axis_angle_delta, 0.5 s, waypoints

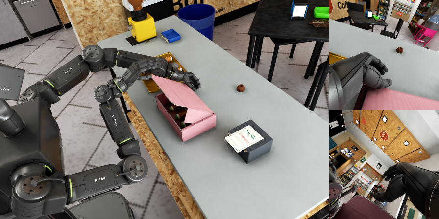R 542 121 259, 92 9 -39, 39 4 92, 42, tips 13 12 105, 18 67 106, 3 67 105, -11 67 102, -23 68 92. L 746 151 58, 28 -74 -61, -85 -49 21, 20, tips 13 -23 105, 17 -55 105, 3 -56 105, -11 -56 102, -23 -58 91. Base. Camera 379 -653 812, 17 69 -70, 92 -36 -13

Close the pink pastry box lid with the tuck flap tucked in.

right position: 0.1 0.0 0.0; rotation: -0.64 0.76 0.00 0.1; thumb: 0.0 0.0 0.0; index: 0.0 0.0 0.0; ring: 0.0 0.0 0.0; little: 0.0 0.0 0.0
left position: -0.1 -0.1 -0.1; rotation: 0.58 0.70 -0.42 0.3; gripper: 2.0; thumb: 0.0 0.1 0.0; index: 0.0 0.0 0.0; middle: 0.0 0.0 0.1; ring: 0.0 0.1 0.0; little: 0.0 0.0 0.0
base: 0.0 0.0 0.0
